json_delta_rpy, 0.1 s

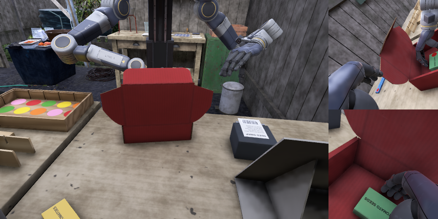R 451 -24 24, 0 25 -97, 99 12 4, 71, tips 15 4 124, 21 89 125, 4 90 125, -13 91 122, -28 92 108. L 436 249 216, 34 -27 -90, -43 81 -40, 96, tips 15 13 123, 21 -106 124, 4 -107 126, -13 -107 121, -28 -104 102. Base. Camera 1078 -40 445, -87 6 -49, 5 100 2

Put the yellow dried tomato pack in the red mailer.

{"right": {"position": {"x": -2.2, "y": 0.2, "z": 17.6}}}
